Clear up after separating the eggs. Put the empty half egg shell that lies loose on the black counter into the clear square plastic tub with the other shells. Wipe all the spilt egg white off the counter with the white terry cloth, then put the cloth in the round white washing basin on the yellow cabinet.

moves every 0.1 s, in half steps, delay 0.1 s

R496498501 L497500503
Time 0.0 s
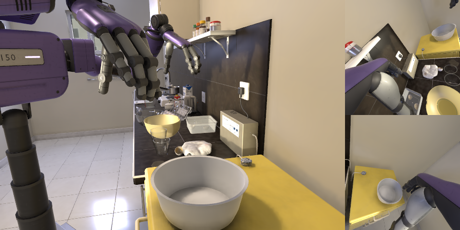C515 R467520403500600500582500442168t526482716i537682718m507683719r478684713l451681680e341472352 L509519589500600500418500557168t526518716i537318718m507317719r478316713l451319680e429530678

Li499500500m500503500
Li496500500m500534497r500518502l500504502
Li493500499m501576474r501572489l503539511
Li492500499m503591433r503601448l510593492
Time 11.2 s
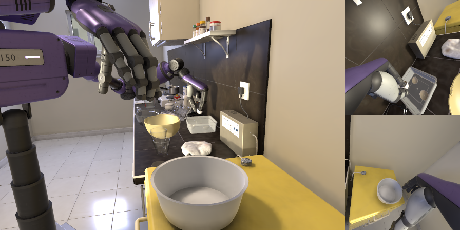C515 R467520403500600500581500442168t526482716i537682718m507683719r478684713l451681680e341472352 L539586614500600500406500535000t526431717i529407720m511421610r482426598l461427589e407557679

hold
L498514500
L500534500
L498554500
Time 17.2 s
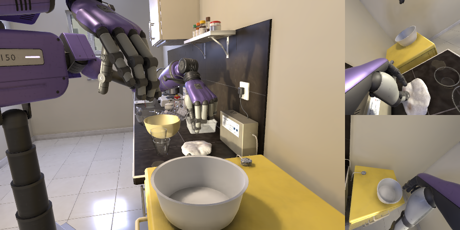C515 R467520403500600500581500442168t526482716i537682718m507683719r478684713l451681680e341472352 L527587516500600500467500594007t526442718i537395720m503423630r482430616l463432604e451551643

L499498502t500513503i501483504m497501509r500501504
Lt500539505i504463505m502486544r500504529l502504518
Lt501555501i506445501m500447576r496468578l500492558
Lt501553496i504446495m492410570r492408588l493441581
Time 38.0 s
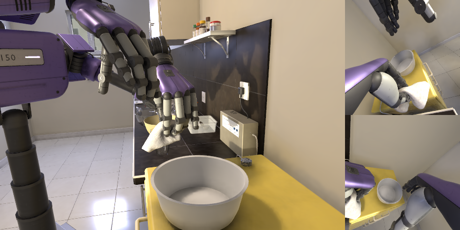C515 R467520403500600500581500442168t526482716i537682718m507683719r478684713l451681680e341472352 L493565446500600501458499591014t525446718i537411720m507403720r478412713l451345691e467555579

hold
hold
hold
hold
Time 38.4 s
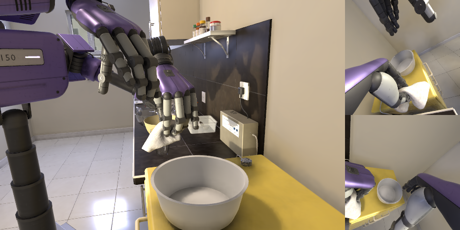C515 R467520403500600500581500442168t526482716i537682718m507683719r478684713l451681680e341472352 L493565446500600501458499591014t525446718i537411720m507403720r478412713l451345691e467555579

hold
hold
hold
hold
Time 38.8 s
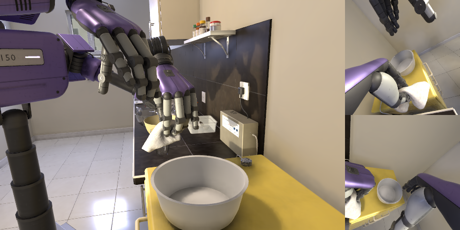C515 R467520403500600500581500442168t526482716i537682718m507683719r478684713l451681680e341472352 L493565446500600501458499591014t525446718i537411720m507403720r478412713l451345691e467555579

hold
hold
hold
hold
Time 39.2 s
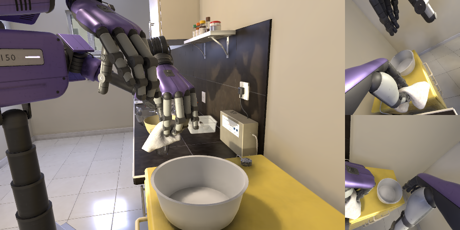C515 R467520403500600500581500442168t526482716i537682718m507683719r478684713l451681680e341472352 L493565446500600501458499591014t525446718i537411720m507403720r478412713l451345691e467555579

hold
hold
hold
hold
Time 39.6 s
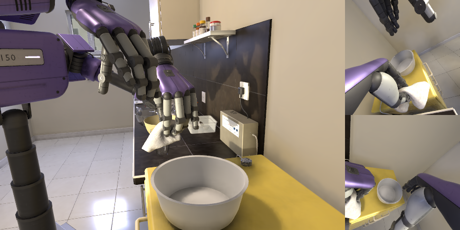C515 R467520403500600500581500442168t526482716i537682718m507683719r478684713l451681680e341472352 L493565446500600501458499591014t525446718i537411720m507403720r478412713l451345691e467555579

hold
hold
hold
hold
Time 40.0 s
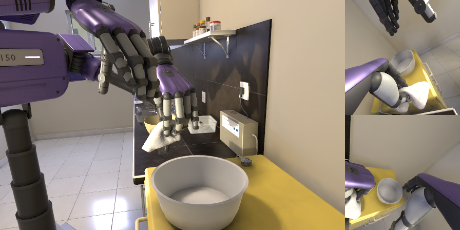C515 R467520403500600500581500442168t526482716i537682718m507683719r478684713l451681680e341472352 L493565446500600501458499591014t525446718i537411720m507403720r478412713l451345691e467555579

hold
hold
hold
hold
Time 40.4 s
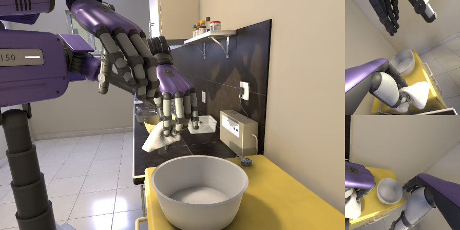C515 R467520403500600500581500442168t526482716i537682718m507683719r478684713l451681680e341472352 L493565446500600501458499591014t525446718i537411720m507403720r478412713l451345691e467555579

hold
hold
hold
hold
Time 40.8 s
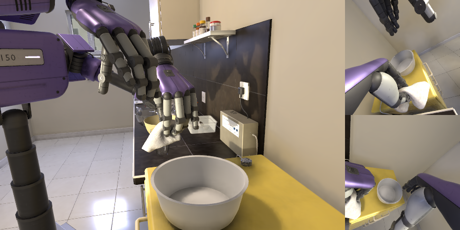C515 R467520403500600500581500442168t526482716i537682718m507683719r478684713l451681680e341472352 L493565446500600501458499591014t525446718i537411720m507403720r478412713l451345691e467555579

hold
hold
hold
hold
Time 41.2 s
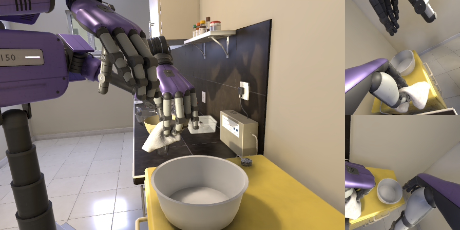C515 R467520403500600500581500442168t526482716i537682718m507683719r478684713l451681680e341472352 L493565446500600501458499591014t525446718i537411720m507403720r478412713l451345691e467555579

hold
hold
hold
hold
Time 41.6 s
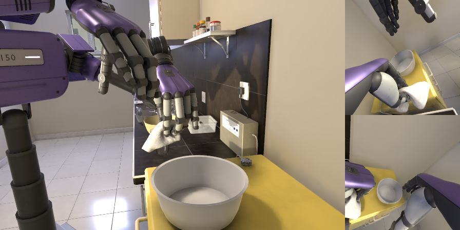C515 R467520403500600500581500442168t526482716i537682718m507683719r478684713l451681680e341472352 L493565446500600501458499591014t525446718i537411720m507403720r478412713l451345691e467555579

hold
hold
hold
hold
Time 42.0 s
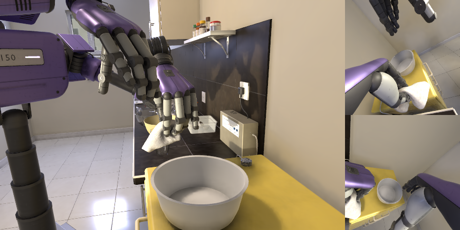C515 R467520403500600500581500442168t526482716i537682718m507683719r478684713l451681680e341472352 L493565446500600501458499591014t525446718i537411720m507403720r478412713l451345691e467555579

hold
hold
hold
hold
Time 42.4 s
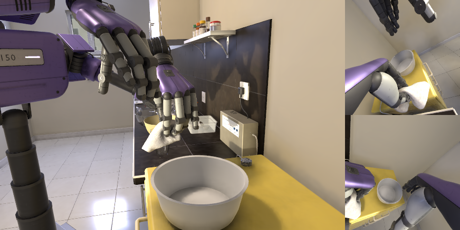C515 R467520403500600500581500442168t526482716i537682718m507683719r478684713l451681680e341472352 L493565446500600501458499591014t525446718i537411720m507403720r478412713l451345691e467555579

hold
hold
hold
hold
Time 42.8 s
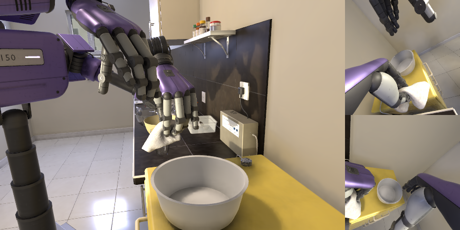C515 R467520403500600500581500442168t526482716i537682718m507683719r478684713l451681680e341472352 L493565446500600501458499591014t525446718i537411720m507403720r478412713l451345691e467555579

hold
hold
hold
hold
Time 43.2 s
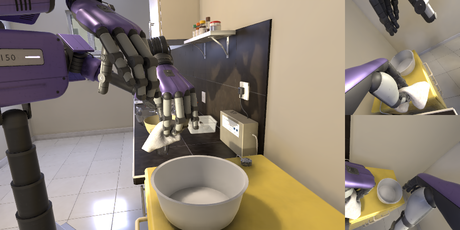C515 R467520403500600500581500442168t526482716i537682718m507683719r478684713l451681680e341472352 L493565446500600501458499591014t525446718i537411720m507403720r478412713l451345691e467555579

hold
hold
hold
hold
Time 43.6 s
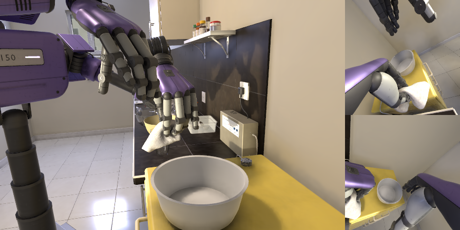C515 R467520403500600500581500442168t526482716i537682718m507683719r478684713l451681680e341472352 L493565446500600501458499591014t525446718i537411720m507403720r478412713l451345691e467555579

hold
hold
hold
hold
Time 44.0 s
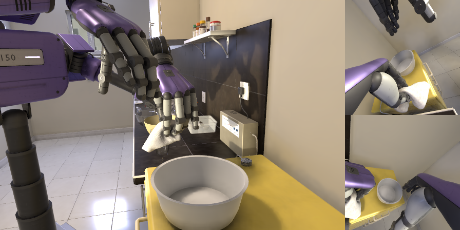C515 R467520403500600500581500442168t526482716i537682718m507683719r478684713l451681680e341472352 L493565446500600501458499591014t525446718i537411720m507403720r478412713l451345691e467555579

hold
hold
hold
hold
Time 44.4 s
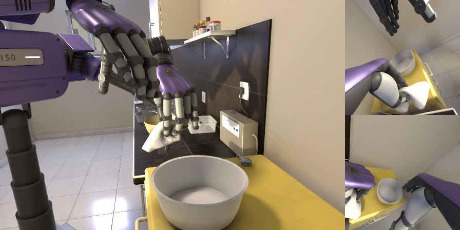C515 R467520403500600500581500442168t526482716i537682718m507683719r478684713l451681680e341472352 L493565446500600501458499591014t525446718i537411720m507403720r478412713l451345691e467555579

hold
hold
hold
hold
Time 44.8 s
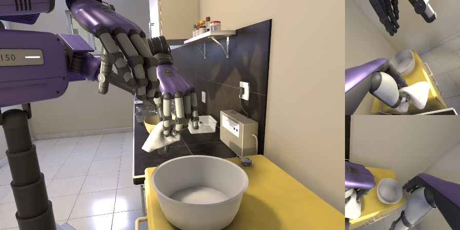C515 R467520403500600500581500442168t526482716i537682718m507683719r478684713l451681680e341472352 L493565446500600501458499591014t525446718i537411720m507403720r478412713l451345691e467555579

hold
hold
hold
hold
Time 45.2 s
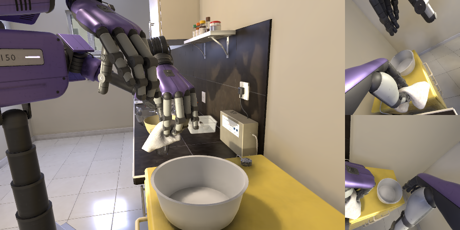C515 R467520403500600500581500442168t526482716i537682718m507683719r478684713l451681680e341472352 L493565446500600501458499591014t525446718i537411720m507403720r478412713l451345691e467555579

hold
hold
hold
hold
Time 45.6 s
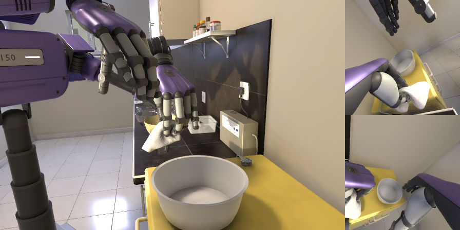C515 R467520403500600500581500442168t526482716i537682718m507683719r478684713l451681680e341472352 L493565446500600501458499591014t525446718i537411720m507403720r478412713l451345691e467555579

hold
hold
hold
hold
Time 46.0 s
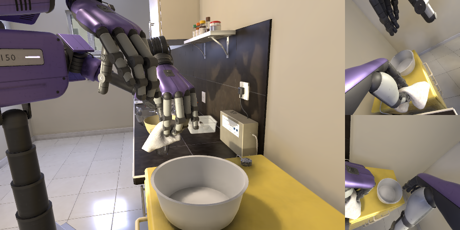C515 R467520403500600500581500442168t526482716i537682718m507683719r478684713l451681680e341472352 L493565446500600501458499591014t525446718i537411720m507403720r478412713l451345691e467555579

hold
hold
hold
hold
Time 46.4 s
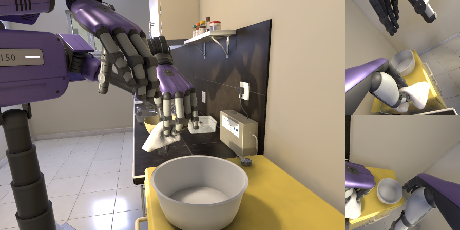C515 R467520403500600500581500442168t526482716i537682718m507683719r478684713l451681680e341472352 L493565446500600501458499591014t525446718i537411720m507403720r478412713l451345691e467555579

hold
hold
hold
hold
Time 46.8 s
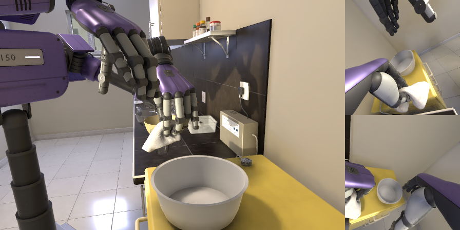C515 R467520403500600500581500442168t526482716i537682718m507683719r478684713l451681680e341472352 L493565446500600501458499591014t525446718i537411720m507403720r478412713l451345691e467555579

hold
hold
hold
hold
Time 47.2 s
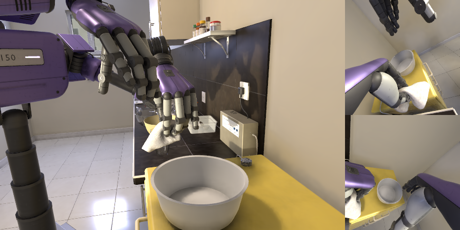C515 R467520403500600500581500442168t526482716i537682718m507683719r478684713l451681680e341472352 L493565446500600501458499591014t525446718i537411720m507403720r478412713l451345691e467555579

hold
hold
hold
hold
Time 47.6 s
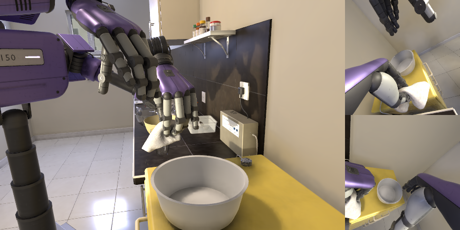C515 R467520403500600500581500442168t526482716i537682718m507683719r478684713l451681680e341472352 L493565446500600501458499591014t525446718i537411720m507403720r478412713l451345691e467555579

hold
hold
hold
hold
